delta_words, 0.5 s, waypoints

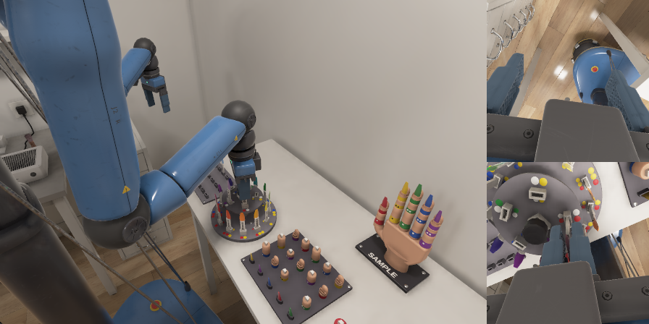R -25 503 565, 0 100 0, 19 0 -98, 10. L -370 461 1068, 0 100 0, 76 0 -65, 94. Base. Camera 634, -3 58 81, 100 5 0

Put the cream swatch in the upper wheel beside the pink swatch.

R up 46 tipaway 0 L right 0 tipaway 0 open 1 B500500500
